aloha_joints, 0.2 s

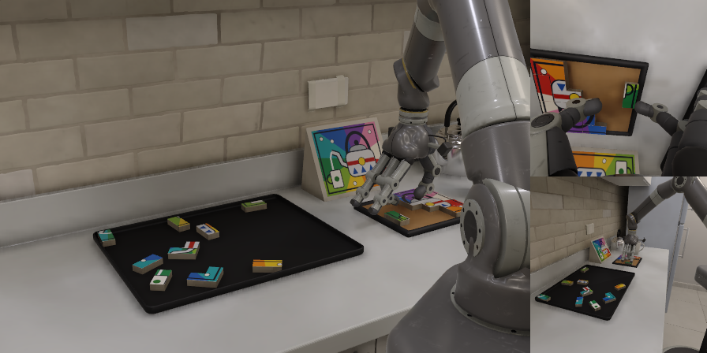R joints 50 38 -7 89 -11 63 -145, 409 -493 57, 0 2 -100, 37 93 2, 51, tips 0 -39 161, 30 125 157, 0 36 163, -30 122 160. Torso joints 771. Base. Camera -93 733 562, 55 -76 -33, -81 -58 -1
[0.879, 0.665, -0.115, 1.552, -0.194, 1.104, -2.528, 0.34, 0.000, -0.039, 0.161, 0.030, 0.125, 0.157, 0.000, 0.036, 0.163, -0.030, 0.122, 0.160, 0.771, 0.000, 0.000, 0.000]

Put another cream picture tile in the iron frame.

[0.792, 0.620, -0.091, 1.628, -0.196, 1.070, -2.454, 0.34, 0.000, -0.038, 0.161, 0.030, 0.125, 0.157, 0.000, 0.036, 0.162, -0.030, 0.125, 0.157, 0.771, 0.000, 0.000, -0.001]
